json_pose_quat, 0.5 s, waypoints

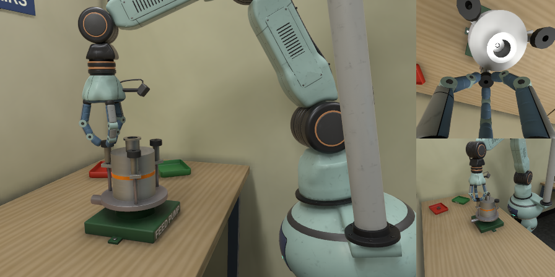R 445 150 200, 0 0 -100, 18 98 -1, 22, tips 0 -18 146, 17 10 146, -16 10 146. Base. Camera 26 799 356, 25 -95 -20, -97 -26 0
{"arm": {"position": [0.445, 0.150, 0.200], "rotation": [0.001, -0.093, -0.996, 0.003], "gripper": 0.022, "thumb": [0.000, -0.018, 0.146], "index": [0.017, 0.010, 0.146], "middle": [-0.016, 0.010, 0.146]}, "base": [0.000, 0.000, 0.000]}

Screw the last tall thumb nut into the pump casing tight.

{"arm": {"position": [0.445, 0.150, 0.199], "rotation": [0.002, -0.634, -0.773, 0.003], "gripper": 0.007, "thumb": [0.000, -0.002, 0.138], "index": [-0.002, 0.000, 0.135], "middle": [0.003, -0.002, 0.135]}}
